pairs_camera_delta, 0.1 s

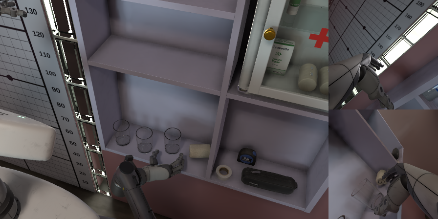R 18 179 1230, 31 -47 83, 95 23 -23, 83, tips 11 1 133, 25 100 136, 6 101 135, -11 101 131. L -396 -285 821, 83 -23 51, 54 58 -61, 104, tips 9 10 133, 25 -112 135, 7 -113 135, -11 -113 131. Camera 1048, 1 -71 -70

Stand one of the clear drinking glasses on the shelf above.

R: position x=+7 y=-22 z=+25 rotation rx=-0.5 ry=+2.0 rz=+2.3 thumb thumb_x=+0 thumb_y=+0 thumb_z=+0 middle middle_x=+0 middle_y=-1 middle_z=+0 ring ring_x=+0 ring_y=+0 ring_z=+0 | L: position x=+0 y=+0 z=+0 rotation rx=+0.1 ry=+0.0 rz=+0.1
